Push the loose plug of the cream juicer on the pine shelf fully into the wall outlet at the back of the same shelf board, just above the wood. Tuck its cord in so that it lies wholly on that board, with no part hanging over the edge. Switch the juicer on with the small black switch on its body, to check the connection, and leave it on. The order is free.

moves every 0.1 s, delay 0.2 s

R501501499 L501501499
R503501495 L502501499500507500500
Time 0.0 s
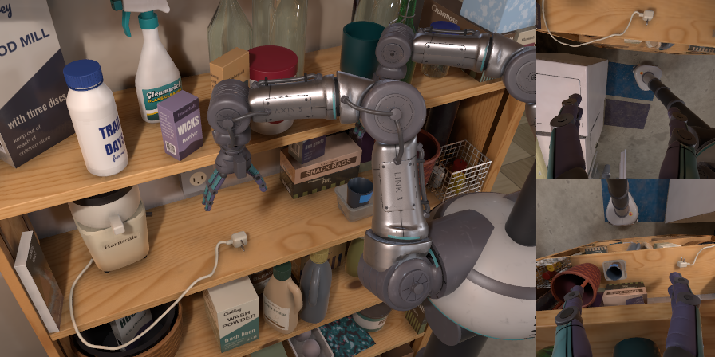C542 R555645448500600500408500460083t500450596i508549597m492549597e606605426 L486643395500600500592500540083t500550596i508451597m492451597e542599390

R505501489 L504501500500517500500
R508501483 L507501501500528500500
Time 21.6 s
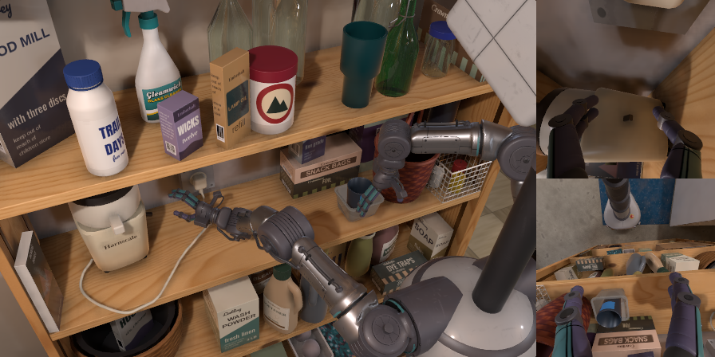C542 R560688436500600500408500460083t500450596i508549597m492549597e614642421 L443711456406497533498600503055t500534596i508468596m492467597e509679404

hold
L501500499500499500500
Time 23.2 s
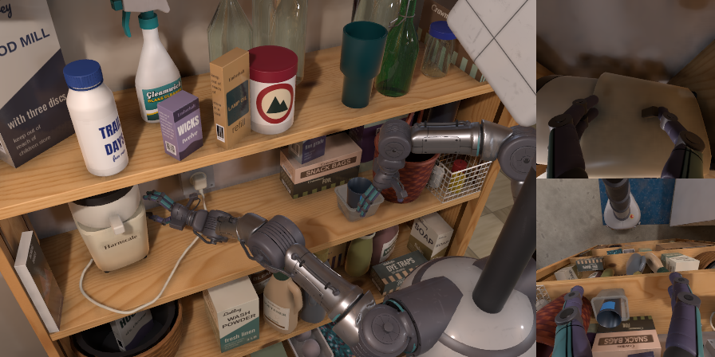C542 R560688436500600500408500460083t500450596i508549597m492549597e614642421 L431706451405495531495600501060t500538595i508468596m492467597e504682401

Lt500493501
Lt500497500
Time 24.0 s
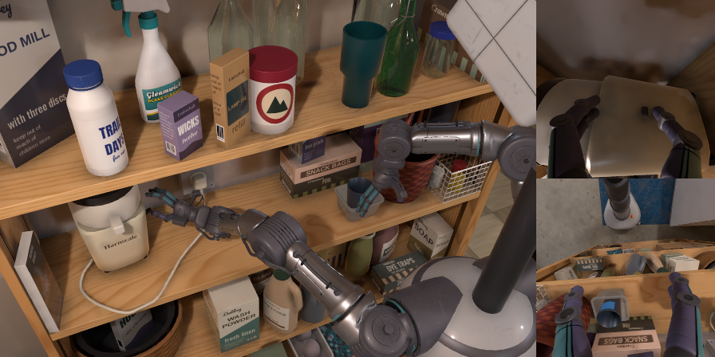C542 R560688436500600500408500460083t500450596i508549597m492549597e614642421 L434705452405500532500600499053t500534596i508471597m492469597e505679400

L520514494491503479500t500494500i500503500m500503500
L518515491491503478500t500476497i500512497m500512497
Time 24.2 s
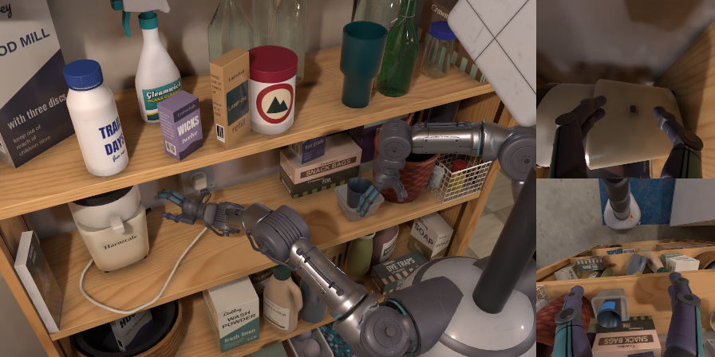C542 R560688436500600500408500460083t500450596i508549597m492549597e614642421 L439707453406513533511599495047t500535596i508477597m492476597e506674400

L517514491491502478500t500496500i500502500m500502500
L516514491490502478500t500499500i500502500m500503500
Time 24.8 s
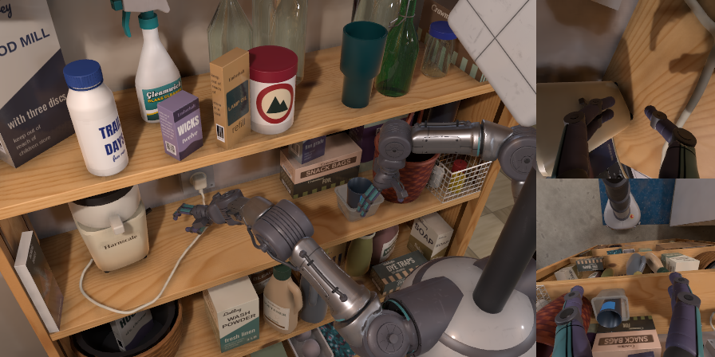C542 R560688436500600500408500460083t500450596i508549597m492549597e614642421 L450717448428562530556578474030t500524596i508484596m492483597e506664393

L497508495493503483500t500494498i500504499m500505499
L497506496495502487500t500480492i500515495m500516495
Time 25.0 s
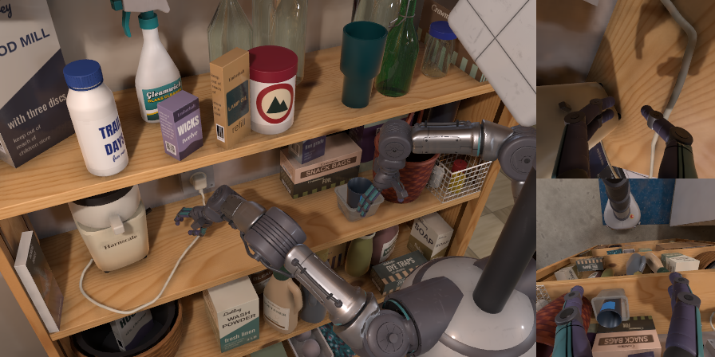C542 R560688436500600500408500460083t500450596i508549597m492549597e614642421 L451719447436572528565570469026t500521596i508484596m492484596e503666391

L499503497497501493500t500498500i500499500m500499500
hold
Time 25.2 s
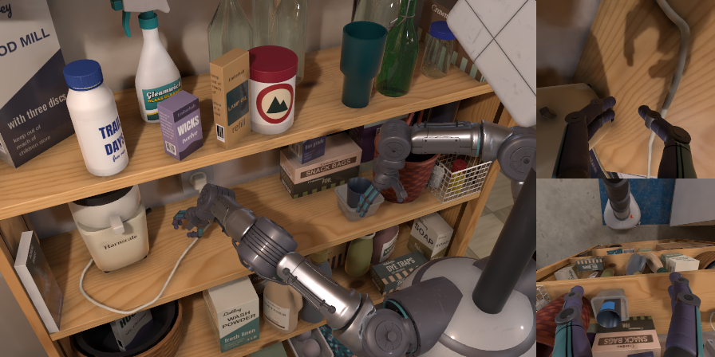C542 R560688436500600500408500460083t500450596i508549597m492549597e614642421 L449721446449582524574557464020t500517595i508486596m492486596e500671389

hold
Li500496501m500496501
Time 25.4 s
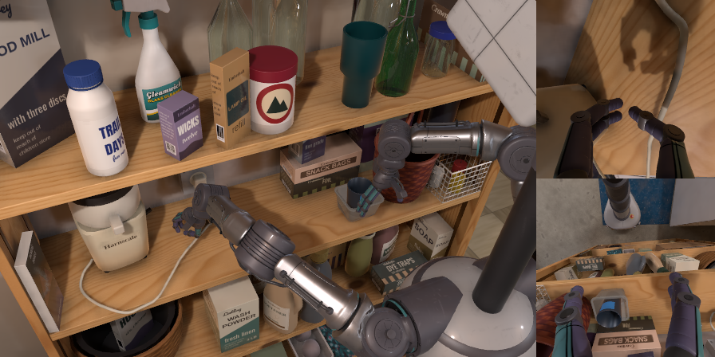C542 R560688436500600500408500460083t500450596i508549597m492549597e614642421 L449721446453585523576553462010t500511593i508490595m492490595e499673390

hold
hold
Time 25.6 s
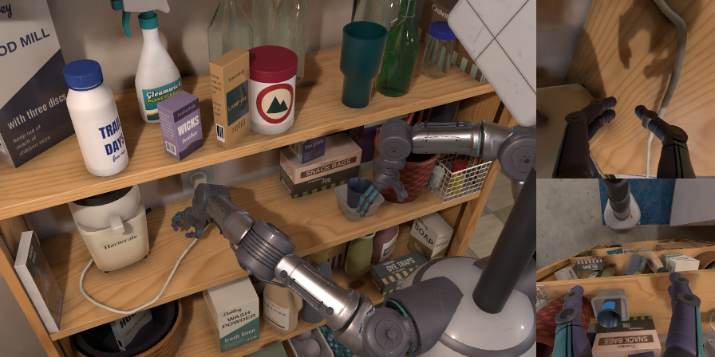C542 R560688436500600500408500460083t500450596i508549597m492549597e614642421 L449721446452585523576553462019t500515595i508485596m492485596e499673390

hold
hold
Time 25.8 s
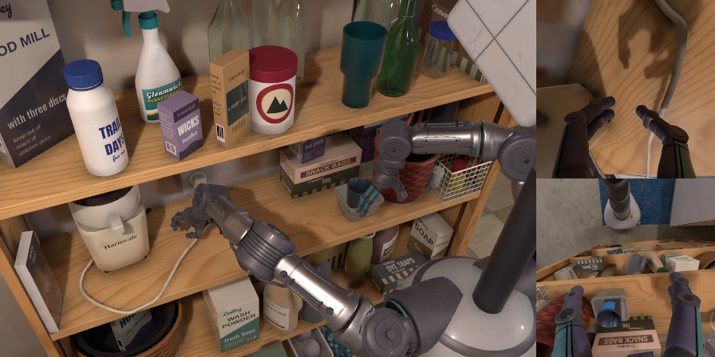C542 R560688436500600500408500460083t500450596i508549597m492549597e614642421 L449721446452585523576553462021t500516596i508484596m492484597e499673390

hold
L502500499
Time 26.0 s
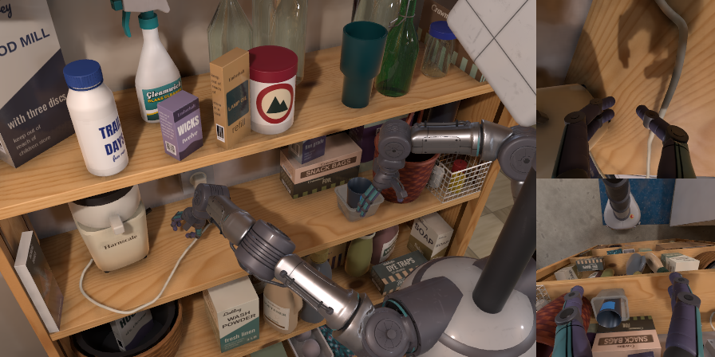C542 R560688436500600500408500460083t500450596i508549597m492549597e614642421 L449721446452585523576553462021t500516596i508484596m492484597e499673390

hold
hold
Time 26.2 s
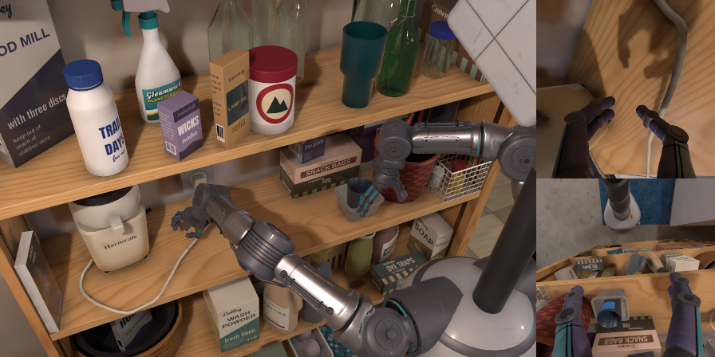C542 R560688436500600500408500460083t500450596i508549597m492549597e614642421 L449721446452585523576553462021t500516596i508484596m492484597e499673390

L505499491t500499500i500501500m500501500
L509499483t500497500i500502500m500502500
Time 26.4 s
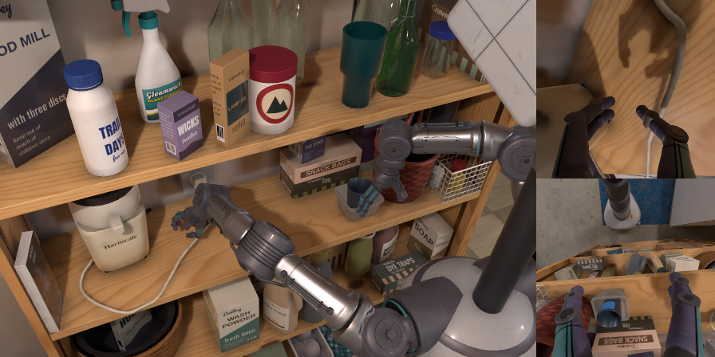C542 R560688436500600500408500460083t500450596i508549597m492549597e614642421 L449721446452585523576553462021t500516596i508484596m492484597e499673390

L514505481t500491497i500507498m500507498
L516512483t500499500i500501500m500501500
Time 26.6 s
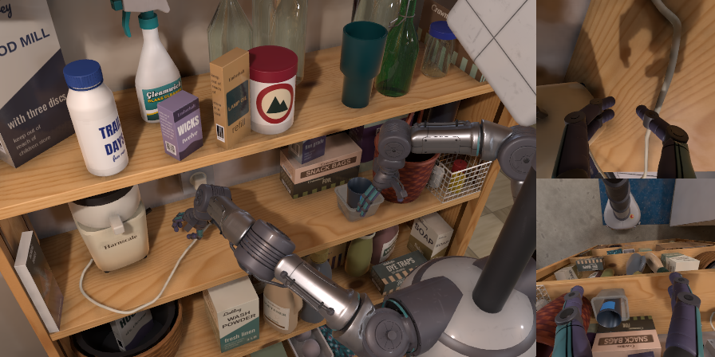C542 R560688436500600500408500460083t500450596i508549597m492549597e614642421 L450721445452585523576553462021t500516596i508484596m492484597e499671388

L508515491t500502501i500499501
L499516499
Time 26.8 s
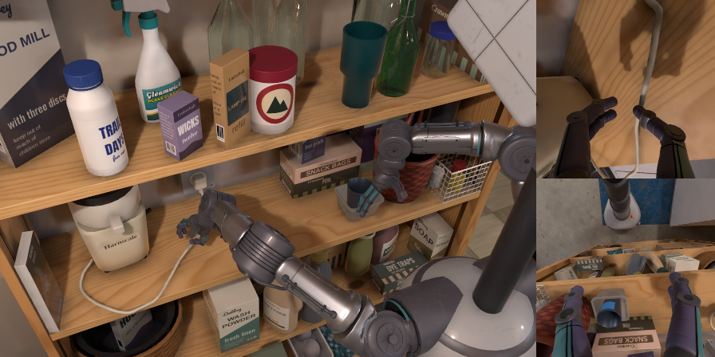C542 R560688435500600500408500460083t500450596i508549597m492549597e614642421 L454722440452585523576553462013t500511595i508488596m492487596e499668384

L497511501
hold
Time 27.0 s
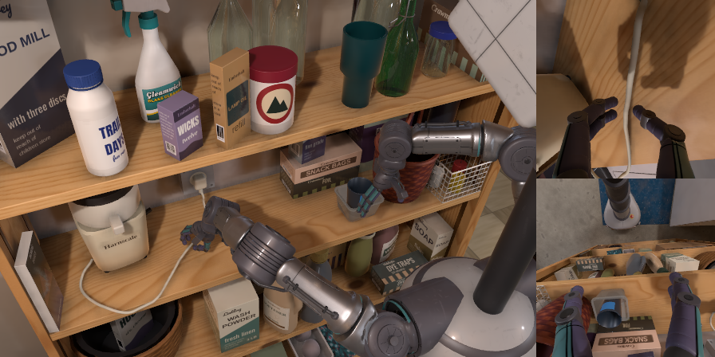C542 R560688435500600500408500460083t500450596i508549597m492549597e614642421 L455725438452585523576553462015t500513595i508487596m492487596e498667383

Lt500501500
hold
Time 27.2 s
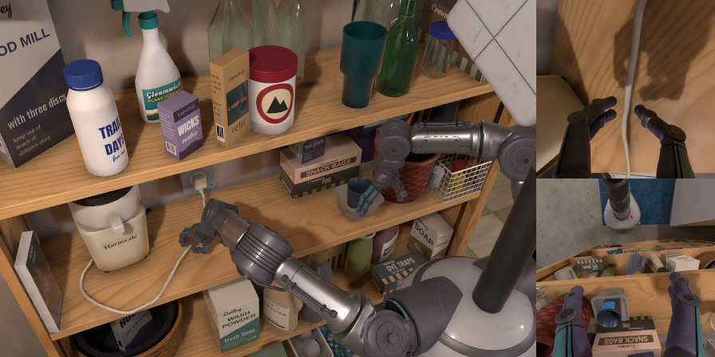C542 R560688436500600500408500460083t500450596i508549597m492549597e614642421 L454728439452585523576553462018t500515596i508486597m492486596e498669384

hold
L501501500
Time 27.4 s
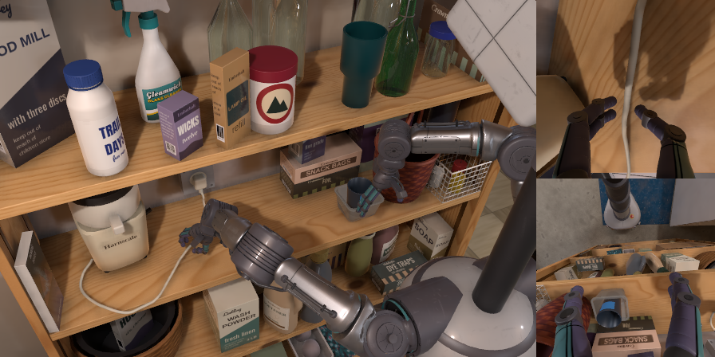C542 R560688436500600500408500460083t500450596i508549597m492549597e614642421 L454728439452585523576553462018t500515596i508486597m492486596e498669384

hold
hold
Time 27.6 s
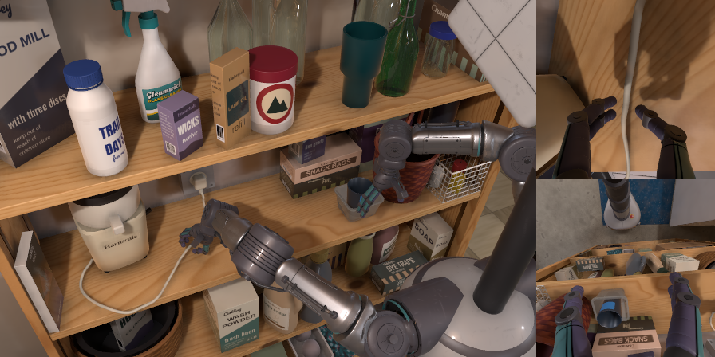C542 R560688436500600500408500460083t500450596i508549597m492549597e614642421 L454727439452585523576553462019t500516596i508486597m492486596e498669384

L501499498501501500500t500496500i500504500m500503500
L501498498t500495500i500506500m500504500
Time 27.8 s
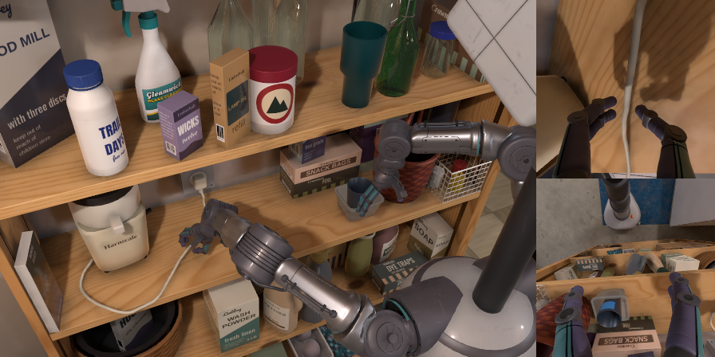C542 R560688436500600500408500460083t500450596i508549597m492549597e614642421 L454728439452585523576553462019t500516596i508486597m492486596e498669384

L501498499t500495500m500504500
Lt500495500i500506500m500504500
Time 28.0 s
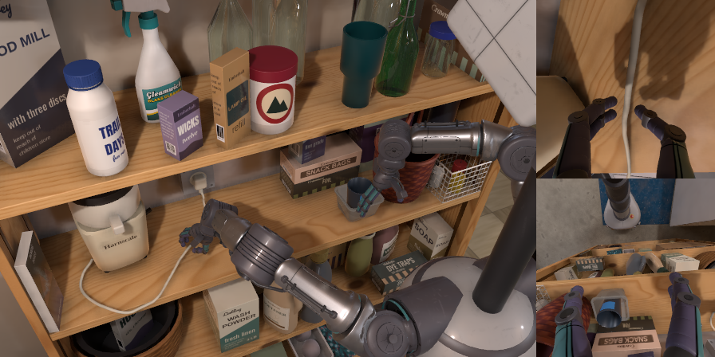C542 R560688436500600500408500460083t500450596i508549597m492549597e614642421 L454727439453585524576553462018t500515596i508486597m492486596e498669383

Lt500495500i500506500m500504500
L502501501t500495500i500506500m500504500
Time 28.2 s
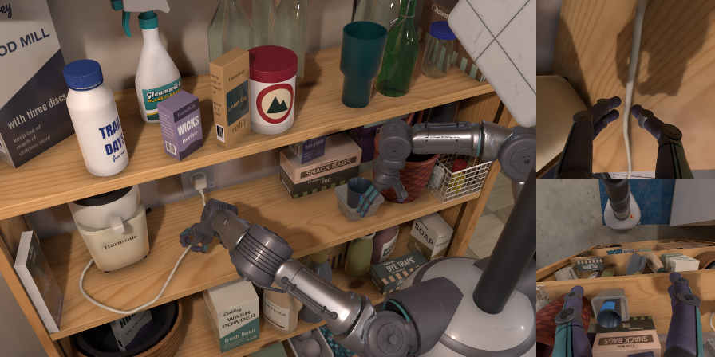C542 R560688436500600500408500460083t500450596i508549597m492549597e614642421 L454727439453585524576553462010t500511596i508491597m492489597e498668383

L507501510502501503500t500495500i500506499m500505500
L513500521504501507500t500494499i500507499m500505500
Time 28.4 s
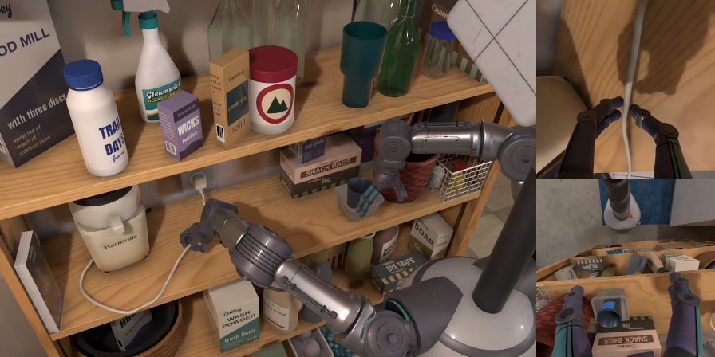C542 R560688436500600500408500460083t500450596i508549597m492549597e614642421 L454727439453585524576553462005t500508596i508493597m492491597e498668383

L518499533506501511500t500493499i500507499m500506500
L521500541507502513500t500497499i500508499m500508499
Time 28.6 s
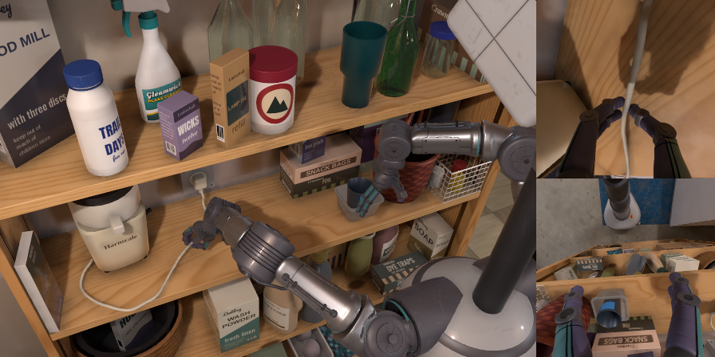C542 R560688435500600500408500460083t500450596i508549597m492549597e614642421 L455727442450583526574556463004t500508597i508494598m492492598e499668385

L520501544508503514500i500503498m500509498
L518501543508503513500i500503498m500510498
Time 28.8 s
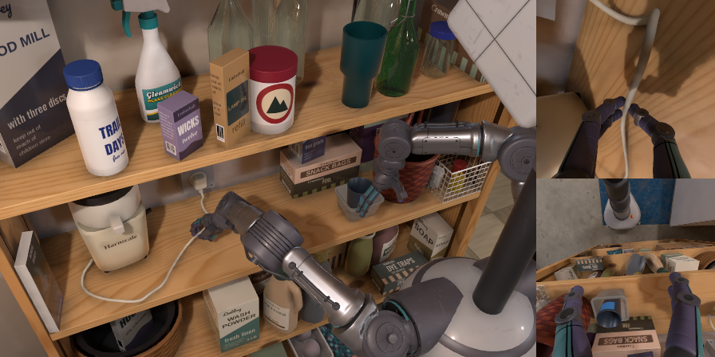C542 R560688435500600500408500460083t500450596i508549597m492549597e614642421 L459726450443576530568565465003t500508598i508495599m492492599e502668390

L514502538507502511500t500490496i500508496m500507496
L509503533505501510500t500485493i500512494m500510494
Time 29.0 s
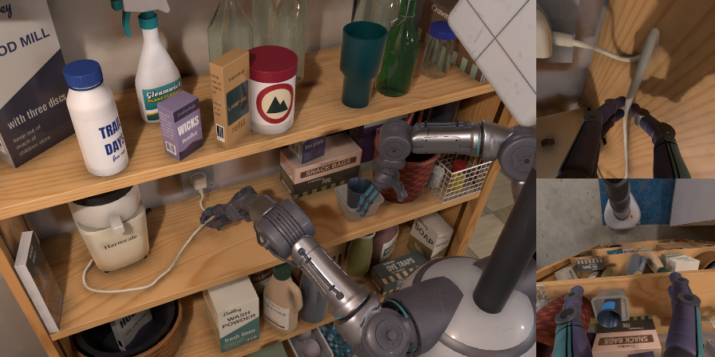C542 R560688436500600500408500460083t500450596i508549597m492549597e614642421 L463726460436568536560573467002t500509598i508495598m492495599e508669398

L506502526504501507500t500482491i500515493m500512493
L505502519503501505500
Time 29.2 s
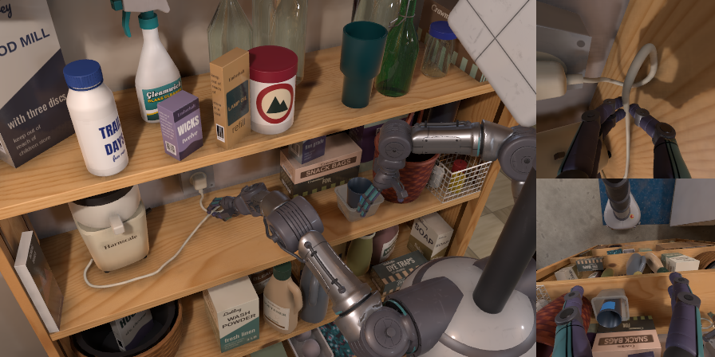C542 R560688436500600500408500460083t500450596i508549597m492549597e614642421 L465726468431561540553579470002t500508597i508495598m492495598e512673405

L504502515
L504502513501500502500
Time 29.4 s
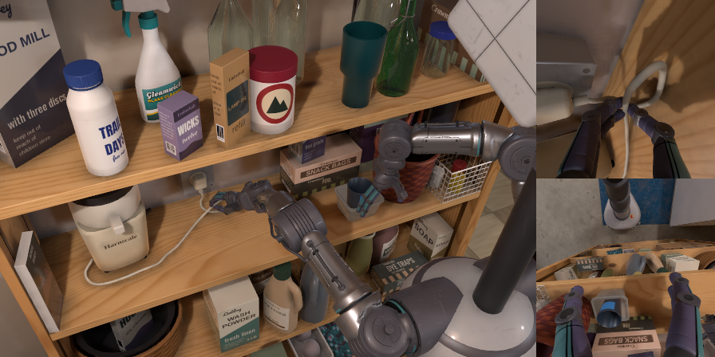C542 R560688436500600500408500460083t500450596i508549597m492549597e614642421 L466726474429557542549582472000t500507597i508496598m492495598e515678409

L503501507
hold
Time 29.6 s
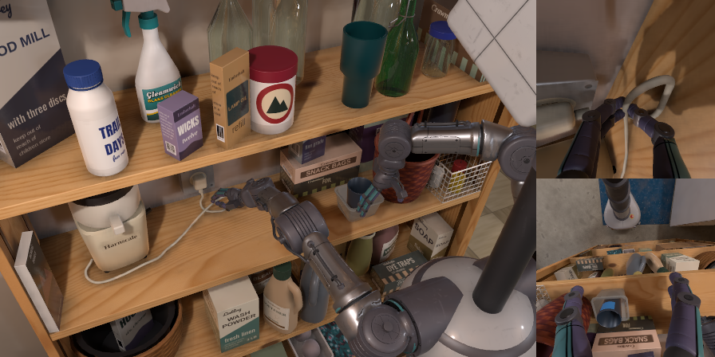C542 R560688436500600500408500460083t500450596i508549597m492549597e614642421 L467727477428555542548583472000t500507597i508496598m492495598e516681411

hold
L501500499t500484492
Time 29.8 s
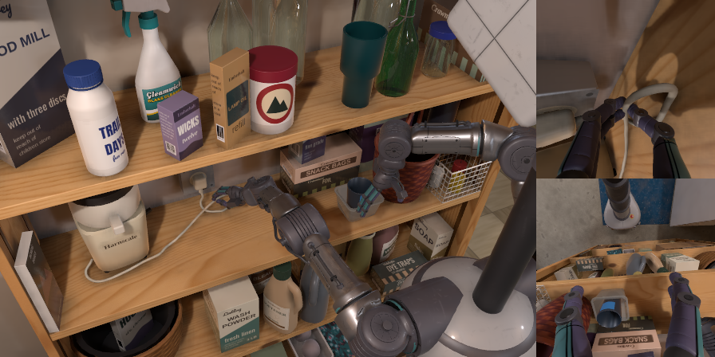C542 R560688436500600500408500460083t500450596i508549597m492549597e614642421 L467727479428554542547584473000t500507597i508496598m492495598e517684412

L501499499t500493496i500505497m500504497
L502498498t500510500i500487500m500487500
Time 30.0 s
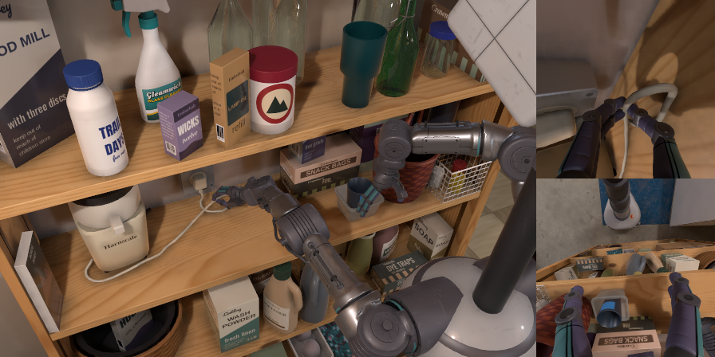C542 R560688436500600500408500460083t500450596i508549597m492549597e614642421 L467727479428554542547584473000t500507597i508496598m492495598e517684412

L504497497t500523499i500475499m500476499
L508496495t500525499i500473499m500475499
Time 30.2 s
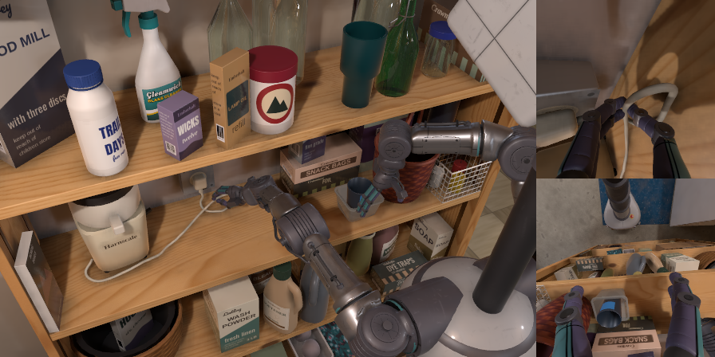C542 R560688436500600500408500460083t500450596i508549597m492549597e614642421 L467726479428554542547584473001t500507597i508496598m492494598e517684412

L513494492499500499500t500516499i500482499m500481498
L517493489498500497500t500511499i500492499m500492499
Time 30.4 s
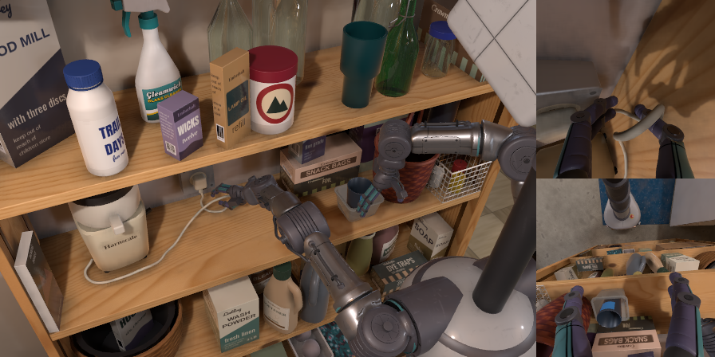C542 R560688436500600500408500460083t500450596i508549597m492549597e614642421 L468726478428554542547584472027t500519597i508482598m492481598e517682411

L520491487497500495500t500508499m500498500
L524487481496500493500m500501500
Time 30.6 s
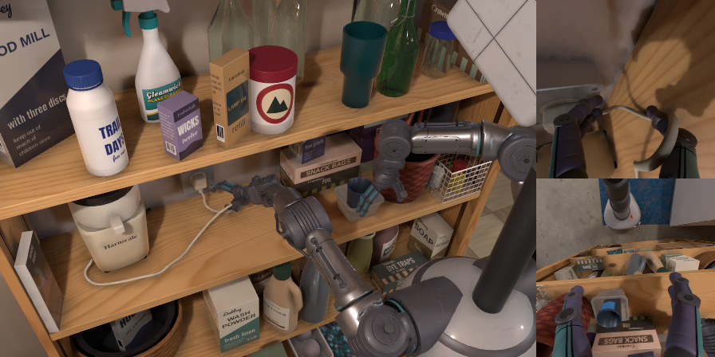C542 R560688436500600500408500460083t500450596i508549597m492549597e614642421 L471724476428556542548583472046t500528596i508471597m492470597e518678411

L529485474496500492500t500507499e507461482
L531485465497500495500t500508499
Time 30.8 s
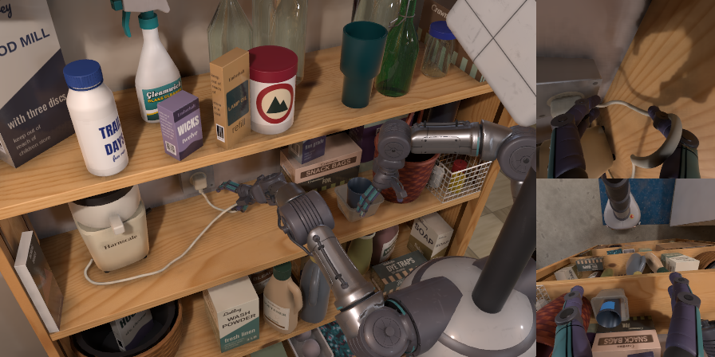C542 R560688436500600500408500460083t500450596i508549597m492549597e614642421 L475722473431560541551580470048t500529596i508469597m492469597e519673409

L531485459498500498500
L525486459t500500501
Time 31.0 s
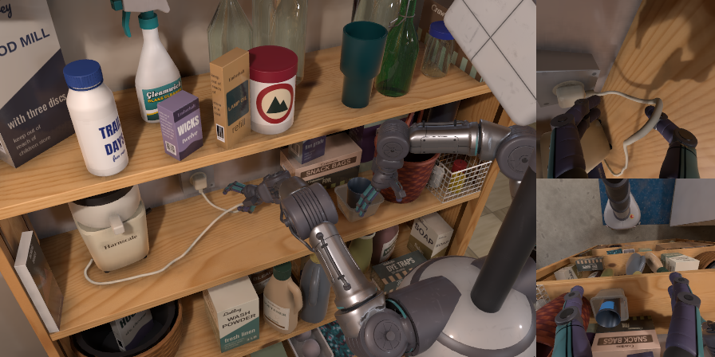C542 R559688436500600500408500460083t500450596i508549597m492549597e614642421 L480719468434564539555577467049t500530596i508469597m492469597e520665405

L519489462t500497501
L514493469t500496501
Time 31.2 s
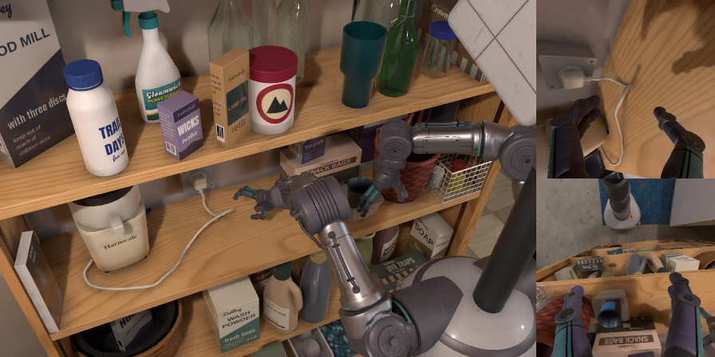C542 R560688436500600500408500460083t500450596i508549597m492549597e614641421 L487715459434565539556576467055t500535595i508469597m492469597e523656400

L511495477
L507497487
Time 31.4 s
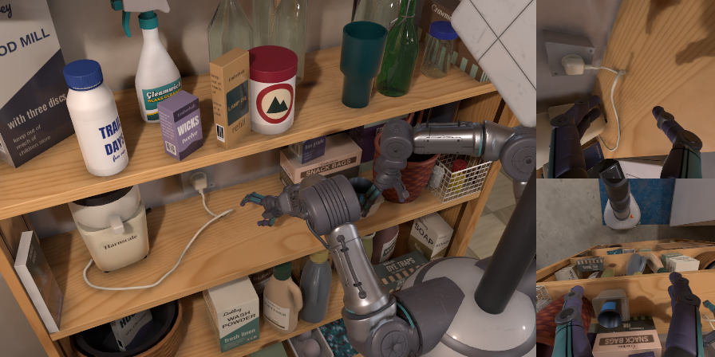C542 R560688436500600500408500460083t500450596i508549597m492549597e614642421 L491712451435565539556576467052t500533596i508469597m492470597e525649394

L504499495
hold
